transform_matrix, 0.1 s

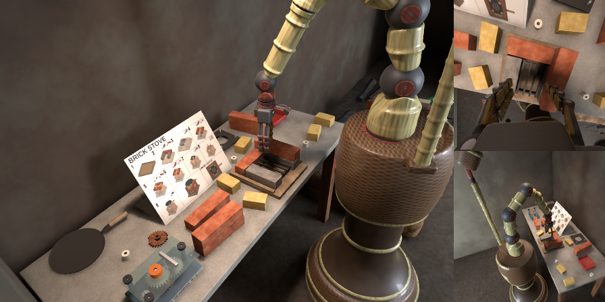R 479 -21 173, 0 -1 -100, -18 -98 1, 78. Base. Camera 356 1072 949, 21 -78 -59, -98 -20 -9
matrix: 0.984 -0.177 -0.002 0.479 -0.177 -0.984 -0.012 -0.021 0.000 0.012 -1.000 0.173; gripper: 0.078
base: 0.000 0.000 0.000

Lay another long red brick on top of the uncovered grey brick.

matrix: 1.000 -0.013 -0.003 0.498 -0.013 -1.000 -0.003 0.030 -0.003 0.003 -1.000 0.178
